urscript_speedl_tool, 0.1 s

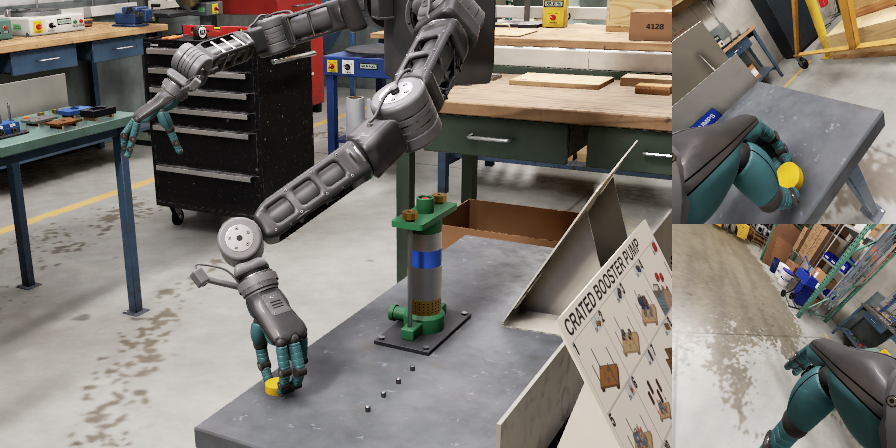R -435 456 2059, 0 100 0, -97 0 -23, 96, tips 15 -12 123, 21 106 124, 4 106 125, -13 107 122. L -106 646 1263, 0 100 -1, -64 0 77, 31, tips 15 -22 124, 24 -69 125, 6 -69 125, -10 -40 65. Base. Camera 663, -1 30 95, 100 2 0

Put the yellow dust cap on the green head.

speedl(in_tool([0.000, 0.000, 0.000, 0.00, 0.00, 0.00]), a=5) # right
rq_move(0) # right
set_thumb([0.000, 0.000, 0.000]) # right
set_index([0.000, 0.000, 0.000]) # right
set_middle([0.000, 0.000, 0.000]) # right
set_ring([0.000, 0.000, 0.000]) # right
speedl(in_tool([0.000, 0.000, 0.000, 0.00, 0.00, 0.00]), a=5) # left
rq_move(213) # left
set_thumb([0.003, 0.018, 0.007]) # left
set_index([0.000, 0.000, 0.000]) # left
set_middle([0.000, -0.010, 0.005]) # left
set_ring([0.000, 0.000, -0.012]) # left
set_base([0.000, 0.000, 0.00])
